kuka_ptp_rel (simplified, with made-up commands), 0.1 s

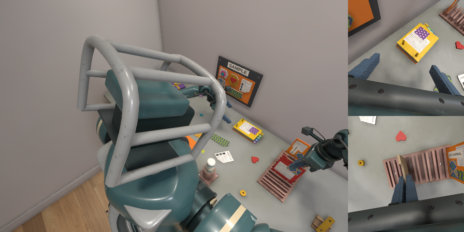R joints 104 54 -105 89 -67 81 -57, 491 -269 135, -6 26 -96, 100 -1 -7, 4. L joints 51 34 -47 92 -110 64 -17, 578 98 83, 39 -58 -71, -83 -56 0, 110. Torso joints 338. Base. Camera -54 -208 774, 42 53 -73, 75 -66 -4

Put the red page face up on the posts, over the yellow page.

R: PTP_REL {A1 0.65, A2 -1.25, A3 0.55, A4 -0.08, A5 0.49, A6 0.59, A7 1.41}
R: GRIP(0.0)
L: PTP_REL {A1 0.01, A2 -0.03, A3 -0.01, A4 -0.07, A5 0.02, A6 -0.01, A7 -0.04}
